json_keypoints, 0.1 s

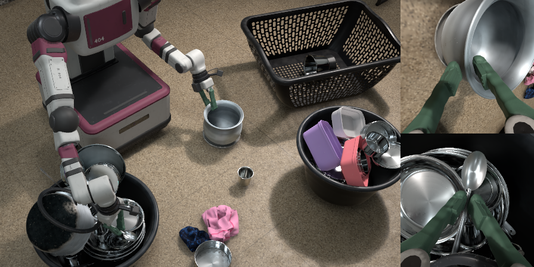R 561 -307 171, 14 9 -99, 39 -92 -3, 5. L 287 327 118, 54 1 -84, 84 1 54, 18. Camera 1392 -716 1662, -49 44 -75, 64 77 3
{"right": {"points": [544.1, -317.7, 288.9, 556.5, -295.8, 170.9, 566.0, -318.4, 170.3]}, "left": {"points": [221.4, 325.1, 218.3, 302.6, 326.9, 127.9, 270.7, 326.6, 107.3]}}

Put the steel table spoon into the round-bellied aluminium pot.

{"right": {"points": [546.8, -316.8, 291.6, 562.4, -295.1, 174.2, 570.3, -313.7, 173.6]}, "left": {"points": [216.7, 325.5, 224.7, 307.2, 327.3, 140.4, 256.9, 326.7, 107.7]}}
